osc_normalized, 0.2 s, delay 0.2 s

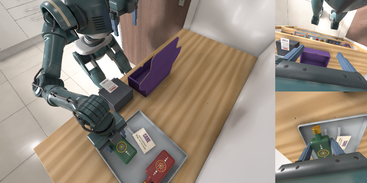R 582 -399 61, 20 -2 -98, 3 100 -1, 58. L 291 -30 230, 0 0 -100, 0 100 0, 110. Base. Camera 712 -426 545, -37 42 -83, 75 66 -1

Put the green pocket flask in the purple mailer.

[-0.194, 0.153, 0.124, -0.004, 0.015, 0.215, 0.15, 0.000, 0.000, 0.000, 0.000, 0.000, 0.000, -1.00, 0.000, 0.000, 0.000]
